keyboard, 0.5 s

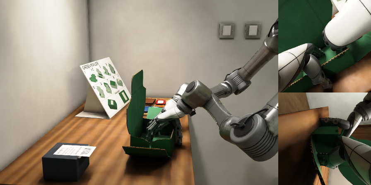R 59 437 1230, -76 65 4, -14 -10 -99, 0, tips 17 42 133, 24 55 136, 5 56 134, -11 57 131. L 102 448 1132, -4 100 0, 98 4 -17, 101, tips 9 6 133, 25 -110 136, 7 -113 135, -11 -114 131. Base. Camera 463, 0 22 98, 100 1 0

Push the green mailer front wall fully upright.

L> a1 r32 x10 thumb 0 -3 0 index 0 7 0 middle 2 10 -1 ring 0 8 0
